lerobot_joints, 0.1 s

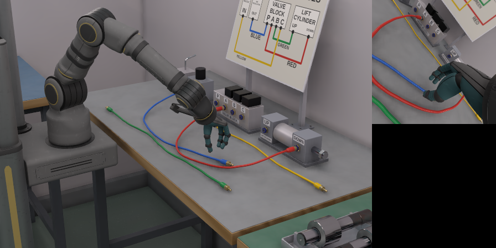R joints 73 29 17 98 38 47 -95, 380 -329 907, 0 0 -100, 98 20 0, 27, tips 13 19 105, 20 59 105, 6 59 105. Torso joints 516. Base. Camera -462 -1636 1617, 46 80 -38, 87 -50 -1
{"j1.pos": 72.7, "j2.pos": 29.2, "j3.pos": 16.9, "j4.pos": 98.2, "j5.pos": 37.7, "j6.pos": 46.6, "j7.pos": -94.8, "grip.pos": 34, "thumb_x.pos": 12.6, "thumb_y.pos": 19.2, "thumb_z.pos": 104.7, "index_x.pos": 20.0, "index_y.pos": 59.0, "index_z.pos": 105.2, "middle_x.pos": 5.7, "middle_y.pos": 59.2, "middle_z.pos": 105.0, "t1.pos": 515.6, "forward.pos": 0.0, "left.pos": 0.0, "turn_left.pos": 0.0}

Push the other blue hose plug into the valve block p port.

{"j1.pos": 71.7, "j2.pos": 32.7, "j3.pos": 14.9, "j4.pos": 87.6, "j5.pos": 34.4, "j6.pos": 53.1, "j7.pos": -90.5, "grip.pos": 34, "thumb_x.pos": 12.7, "thumb_y.pos": 19.3, "thumb_z.pos": 104.3, "index_x.pos": 20.1, "index_y.pos": 59.9, "index_z.pos": 106.0, "middle_x.pos": 5.6, "middle_y.pos": 59.3, "middle_z.pos": 105.0, "t1.pos": 515.6, "forward.pos": 0.1, "left.pos": 0.0, "turn_left.pos": 0.0}
